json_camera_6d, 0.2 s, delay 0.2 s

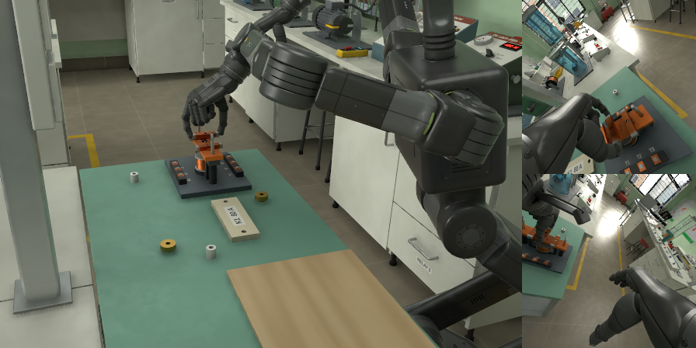R 13 -295 1435, -2 91 42, -100 -2 -1, 96, tips 15 -12 123, 21 106 124, 4 106 125, -13 107 122, -28 104 102. L -126 -97 1252, -3 91 42, 94 -11 31, 36, tips 15 -12 124, 15 -81 125, 7 -45 63, -10 -43 56, -22 -42 51. Base. Camera 556, 2 -91 -42
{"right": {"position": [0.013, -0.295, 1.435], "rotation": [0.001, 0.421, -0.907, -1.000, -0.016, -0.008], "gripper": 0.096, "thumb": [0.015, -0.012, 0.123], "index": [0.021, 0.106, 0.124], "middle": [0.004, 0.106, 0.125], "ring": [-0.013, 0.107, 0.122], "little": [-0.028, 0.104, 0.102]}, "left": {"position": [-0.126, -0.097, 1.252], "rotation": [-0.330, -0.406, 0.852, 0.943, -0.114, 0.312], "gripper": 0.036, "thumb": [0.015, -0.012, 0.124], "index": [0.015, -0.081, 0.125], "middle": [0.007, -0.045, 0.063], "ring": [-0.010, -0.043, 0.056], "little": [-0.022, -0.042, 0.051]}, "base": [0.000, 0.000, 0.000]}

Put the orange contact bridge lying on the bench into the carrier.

{"right": {"position": [0.014, -0.295, 1.435], "rotation": [0.001, 0.421, -0.907, -1.000, -0.015, -0.008], "gripper": 0.096, "thumb": [0.015, -0.012, 0.123], "index": [0.021, 0.106, 0.124], "middle": [0.004, 0.106, 0.125], "ring": [-0.013, 0.107, 0.122], "little": [-0.028, 0.104, 0.102]}, "left": {"position": [-0.126, -0.094, 1.253], "rotation": [-0.330, -0.407, 0.852, 0.944, -0.122, 0.307], "gripper": 0.021, "thumb": [0.016, -0.027, 0.122], "index": [0.016, -0.066, 0.123], "middle": [0.007, -0.045, 0.063], "ring": [-0.010, -0.043, 0.056], "little": [-0.022, -0.042, 0.051]}, "base": [0.000, 0.000, 0.000]}
